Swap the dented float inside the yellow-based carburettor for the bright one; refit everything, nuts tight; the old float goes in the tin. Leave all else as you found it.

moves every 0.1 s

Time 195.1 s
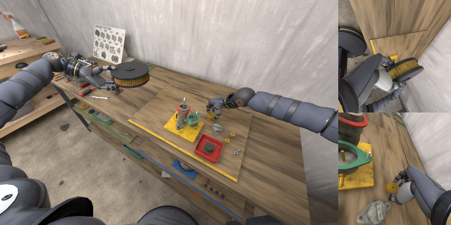C546 R558624363500600500462500593021t515520624i515570625m506544572r490540563l479540557e615559278 L443572377598483509483401498042t515481624i521424625m504424625r487425622l472428609e377565293

Rm500500497r500500497l501501498
Rm500500497l501501498
Rm500500497r500500497l500501498
hold
Rt500509499m500500497r500501497l500500498
hold
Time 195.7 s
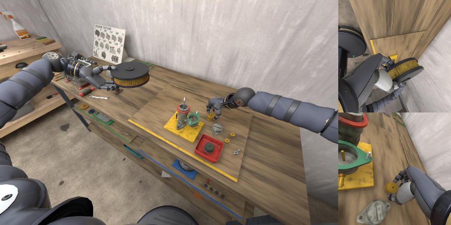C546 R558624363500600500462500593021t515520624i515570625m506544567r491540559l479541554e615559278 L443572377598483509483401498042t515481624i521424625m504424625r487425622l472428609e377565293

Rm500500497l500501498
R500498499t500510498m500500497r499501499
R500489499
R501476499
R500463500m500501499r500501499l500500499
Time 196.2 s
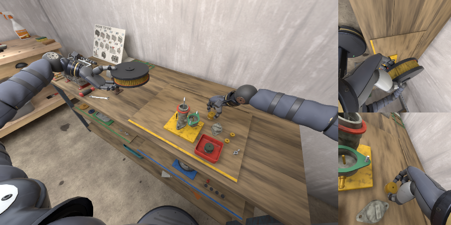C546 R558620363500600500462500593021t515521624i515570625m506544563r490541557l478542552e615557278 L443572377598483509483401498042t515481624i521424625m504424625r487425622l472428609e377565292

R499455499e501479499
R496452497e500475499
R491454494500502500500e499476499
R481463486500509500500e496477501
R471474480500517500500
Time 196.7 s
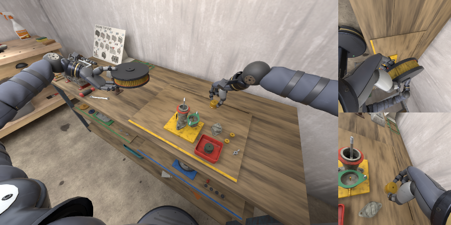C546 R554597361500600500468500595022t515521624i515570625m506545562r490542556l478542551e615545277 L443573377598483509483401498042t515481624i521424625m504424625r487425622l472428609e377565292

R464486475500521499500
R461495473500522500500
R460499473500522500500
R463500475499520500500
R473503481499515500500
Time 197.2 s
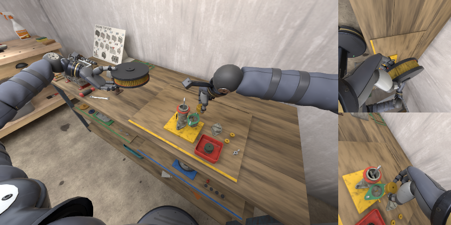C546 R534594348501600500505500600022t515521624i515570625m506545562r490542556l478542551e605538285 L443573377598483509483401498042t515481624i521424625m504424625r487425622l472428609e377565293

R483506488500509500500e485496510
R493505494500504500500
R499502498
hold
hold
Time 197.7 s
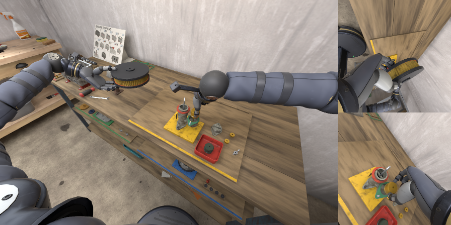C546 R529596344501600500514500599022t515521624i515570625m506545562r490542556l478542551e600537288 L443573377598483509483401498042t515481624i521424625m504424625r487425622l472428609e377565293

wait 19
Lt499478494
hold
hold
Lm500509498
hold
Li501512498
hold
hold
hold
Rt499510498r500501500
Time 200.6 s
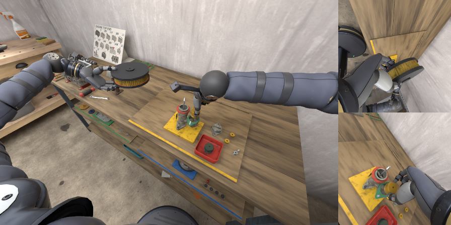C546 R530596345501600500514500599022t515521624i515570625m506545562r490542556l478542551e600537288 L443573377598483509483401498042t515481624i522424625m504424625r487425622l472428609e377565293

hold
hold
hold
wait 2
Li499512499
hold
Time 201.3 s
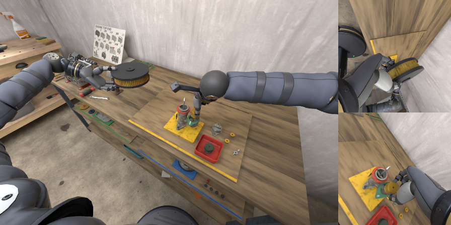C546 R530596345501600500514500599021t514521624i515570625m506545562r490543556l478542551e600537288 L443573377598483509483401498042t515480624i521423626m504424625r487425622l472428609e377565293

hold
Li500513498
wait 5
Rt502509499i501491499
hold
R499505500
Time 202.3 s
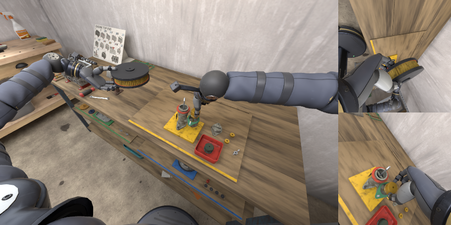C546 R530596345501600500514500599021t515521624i515570625m506545562r490543556l478542551e600537288 L443573377598483509483401498042t515480624i521424626m504424625r487425622l472428609e377565293

R498511501
R498515501
R499514501
R500513500
R500512499 Lt499479495
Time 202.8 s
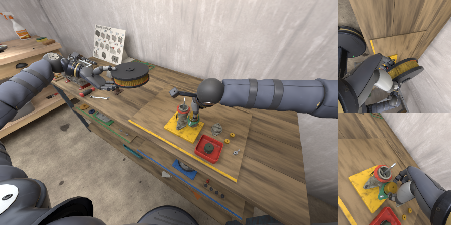C546 R529603345501600500514500599021t515521624i515570626m506545562r490543556l478542551e600541290 L443573377598483509483401498042t515480624i521424626m504424625r487425622l472428609e377565292

R500512499
R500511499
R500507499
Rt500509498 Ll499501500
hold
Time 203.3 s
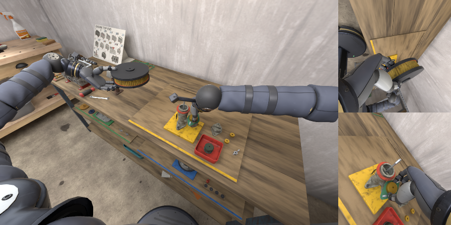C546 R529607345501600500514500599022t515521624i515570626m506545562r490543556l478542551e599544290 L443573377598483509483401498042t515481624i521424626m504424625r487425622l472428609e377565293

Ll500501500
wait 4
Rt500508498i501492498
Rt500503499i501497499 Lt498479495
Rt500499500i500501500
Rt500498500i500502500
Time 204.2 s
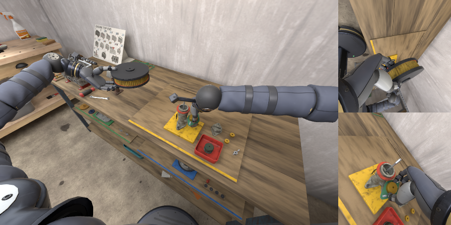C546 R529607345501600500514500599022t515520624i515570625m506545562r490543556l478542551e599544290 L443573377598483509483401498042t515481624i521424626m504424625r487425622l472428609e377565293

Rt500497500i500503500
R501501500t500497500i500504500
hold
Rt501500500i500504500
Rt500501500i500504501
Ri500505501
R501499500
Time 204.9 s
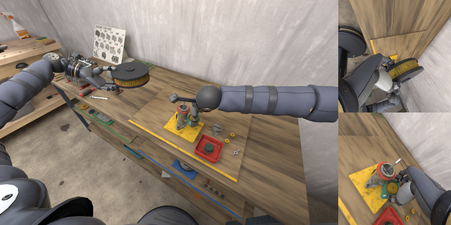C546 R529607345501600500513500599027t515517624i516573625m506545562r490543556l478542551e600544290 L443573377598483509483401498042t515481624i521424626m504424625r487425622l472428609e377565293

R500490500e499491499
R501478500500501500500i500504500e501486497
R514474500500506500500i500501500m500499504r500499502l500499503e508485492
R531478500500512500500i500499500m500498507r500498506e517487486 Lt499478495
R546486500500517500500m500498508r500499505l501498506e523493482
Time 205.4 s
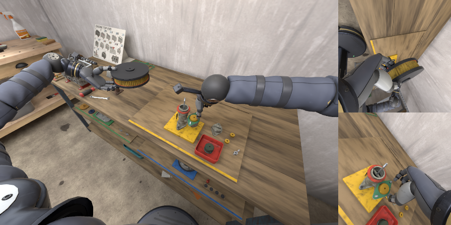C546 R535598345501600500522500598028t515518624i515578626m506544566r490542559l478541553e603538287 L443573377598483509483401498042t515481624i521424626m504424625r487425622l472428609e378565293

R553494500500519500500i500498500m500500506l500499503e524498481 Lr500503500
R553503501500521500500m500501505r500500502l500500503e521501483
R550511501500521500500r500500502l500500502
R537526500500515500500 Lr501504499
R520540500m500500501r500500502
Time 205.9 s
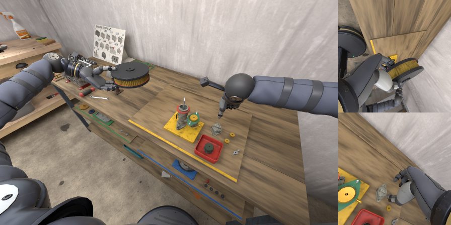C546 R559600346500600500552500585027t515518624i515576626m506544573r490541563l478540558e613541279 L443573377598483509483401498042t515481624i521424626m504424625r487425622l472428609e377565293

R508541500l501500501
R502531500e499513503
R500517499r500499501
Rl500499501
Rr500499501 Lr500503500
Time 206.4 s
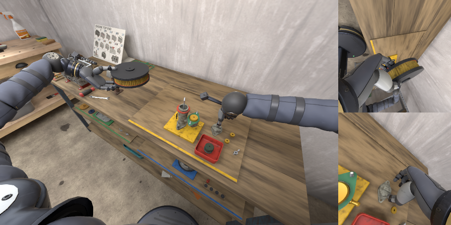C546 R562615346500600500554500584027t515518624i515576626m506544574r490541565l479539559e613547279 L443572377598483509483401498042t515481624i521424626m504424625r488425622l472428609e377565293

hold
hold
Lr500504499
hold
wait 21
R500511499500498500500t500503501i500495500
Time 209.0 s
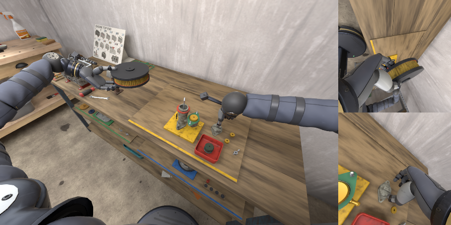C546 R562615346500600500554500584027t515518624i515576626m506544574r490540566l479539560e613547279 L443572377598483509483401498042t515481624i521424626m504424625r487425622l472428609e377565293

R500521499500497500500t500504501i500494500
R501523499t500504500i500494499
R501518500t500505500i500495500 Ll501501500
R500510500t500505500
Rt500501500i499500500
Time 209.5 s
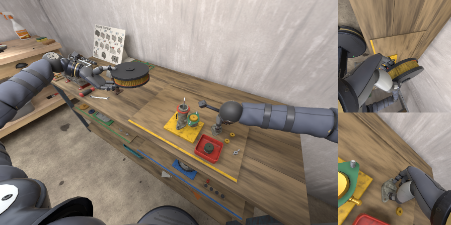C546 R562625346500600499552500585017t515524625i516569626m506544574r490540566l479539560e613553280 L443572377598483509483401498042t515481624i521424626m504424625r487425622l472428609e377565292

R500500499t500505499i500494499m500500499l500501499 Ll500501500
Rt500502500i500499500m500500501l500501500
Ri500499500m500500501
Rm500500501
Lr500503500l500501500
Rt500499500l501499500
hold
Rt499499500 Lr500504499
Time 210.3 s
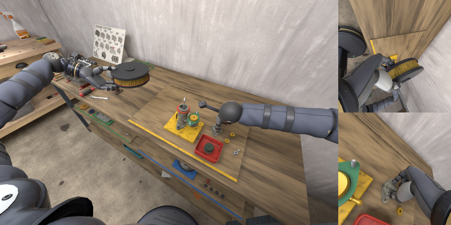C546 R562625346500600500552500585013t515527624i515567626m506543575r490540566l479539560e613553280 L443572377598483509483401498042t515481624i521424626m504424625r487425622l472428609e377565293

hold
hold
Rt500499500 Ll500501500
hold
hold
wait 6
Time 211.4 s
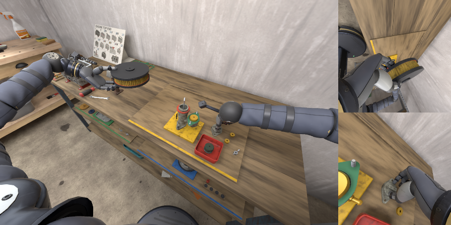C546 R562625346500600500552500585014t515526624i515567626m506543575r490540566l479539560e613553280 L443572377598483509483401498042t515481624i521424626m504424625r487425622l472428609e377565293

hold
Ri500499500
Rt500505500i500495500
R500499500
Rt500505500i500497500
Rt500504500i499500500
Rt500502499i500495499
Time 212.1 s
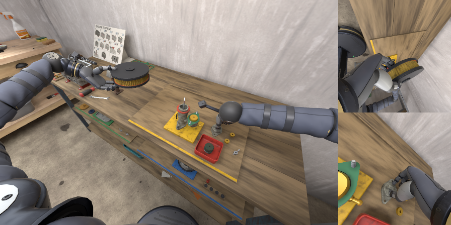C546 R562625346500600500552500585008t515530625i515564626m506543575r490540566l479539560e613553280 L443572377598483509483401498042t515481624i521424626m504424625r487425622l472428609e377565293

Rt501508498i501489497m500500497r500500498l500501498
Rt502514495i503483494r500500497l500500497
Rt501514495i502486495m500500497r500500497
Rt501514495m500500497r500500497l501500497
Rt501513496m500500497r500500497
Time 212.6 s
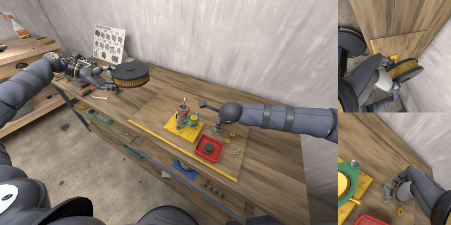C546 R562625346500600500552500585000t515535623i516556624m506544571r490540562l479539556e613553280 L443572377598483509483401498042t515481624i521424626m504424625r487425622l472428609e377565292

Rm500500497r500500497l501501498
Rt501514496i502487495m500500497r500500497l500500498
Rm500500497l500500498
Rm500500497r500501498l500500498
hold
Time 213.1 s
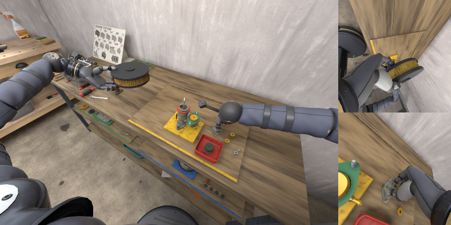C546 R562625346500600500552500585000t515535624i516557624m507544567r491540559l479539553e613553280 L443572377598483509483401498042t515481624i521424626m504424625r487425622l472428609e377565293

Rt502514495m500500497r499501498l500501499
hold
hold
Rm500501499r500502499l500501499
hold
R500499499
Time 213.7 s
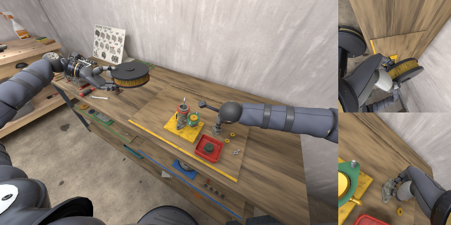C546 R562625346500600500552500585001t515535623i516557624m507545563r490542556l478541551e613553280 L443572377598483509483401498042t515481624i521424626m504424625r487425622l472428609e377565293

R500491499
R500478499e501485498
R500464500
R500454499
R493451496
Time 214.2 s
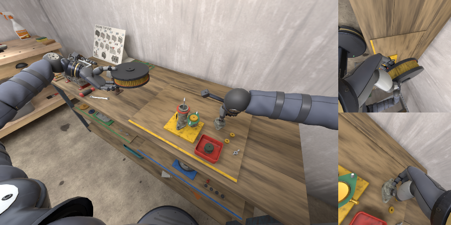C546 R562609346500600500552500585001t515535623i516557624m507545563r490543556l478541551e614546278 L443573377598483509483401498042t515481624i521424626m504424625r487425622l472428609e377565293

R483453493e494475501
R470465488e483477510
R459479484500501500500
R453490488500502500500 Lm501508498
R452495495
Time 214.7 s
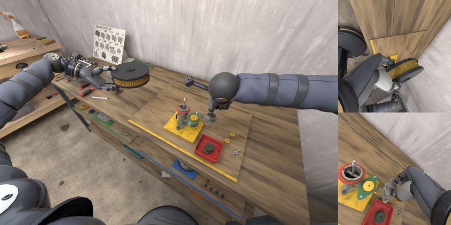C546 R543596340500600500553500585001t515535623i516557624m507545563r490543556l478541551e605536285 L443573377598483509483401498042t515481624i521424626m504424625r487425622l472428609e377565293

R460499503
R472501507500501500500e473499516
R485501506500501500500e483498509
Li500513497
hold
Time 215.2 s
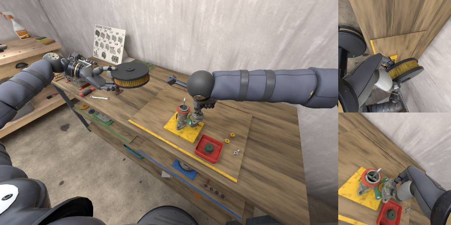C546 R532596343501600500554500584001t515535623i516557624m507545563r490543556l478541551e593536292 L443573377598483509483401498042t515481624i521424625m505424625r487425622l472428609e377565292

Lr501503500
Li500513498
R500499500
Lr500504499
Lt500479495
hold
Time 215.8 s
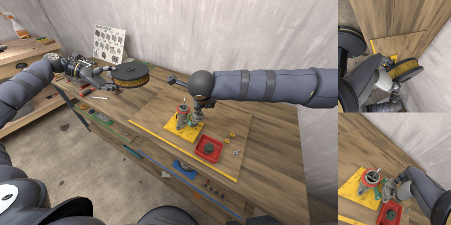C546 R532596343500600500554500584001t515535623i516557624m507545563r490543556l478541551e593536292 L443573377598483509483401498042t515481624i521424625m505424625r487425622l472428609e377565292

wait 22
Ll501501500
hold
hold
Ll500501500
hold
hold
hold
hold
hold
hold
hold
hold
hold
hold
hold
hold
Lm500508498
hold
hold
hold
hold
hold
hold
R499500500500501500500
R497500502 Ll500501500
R495500503500501500500
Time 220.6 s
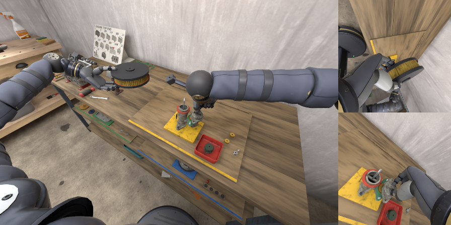C546 R531596343500600500555500583001t515535623i516557624m507545563r490543556l478541551e592536292 L443573377598483509483401498042t515481624i521424625m504424625r487425622l472428609e377565292

R495500503500502500500
R496500502
R496499502500502500500t503513496
R497500502
R497502501
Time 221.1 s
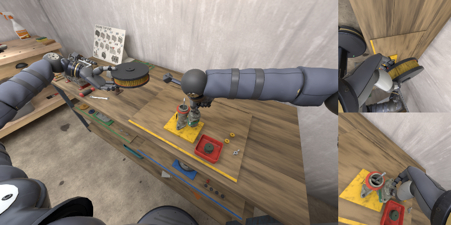C546 R529597345500600499557500582001t516535624i516557624m507545563r490543556l478541551e589537294 L443573377598483509483401498042t515481624i521424625m504424625r487425622l472428609e377565292

R499504500
R500504500
R500504499
R500505499
R500506499
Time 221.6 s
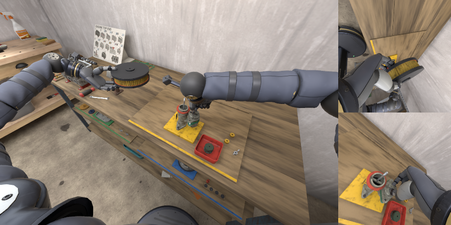C546 R529599346500600500557500582000t516536623i516558625m507545563r490543556l478541551e589538295 L443573377598483509483401498042t515481624i521424625m504424625r487425622l472428609e377565293

R500507498
R500499499500500500500i503484494 L500499499500500500500
R501498498
L501499500
hold
